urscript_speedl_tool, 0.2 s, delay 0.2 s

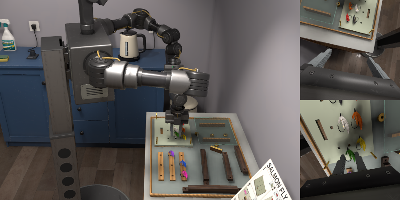R 143 964 1408, 0 100 0, 100 0 -3, 29. L 147 878 1767, 0 90 -44, -100 0 0, 110. Base. Camera 1850, 1 48 88, 100 -1 0

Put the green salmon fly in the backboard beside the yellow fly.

speedl(in_tool([0.013, 0.000, 0.010, 0.00, 0.00, 0.00]), a=5) # right
rq_move(195) # right
speedl(in_tool([0.000, 0.000, 0.000, 0.00, 0.00, 0.00]), a=5) # left
rq_move(0) # left
set_base([0.000, 0.000, 0.00])
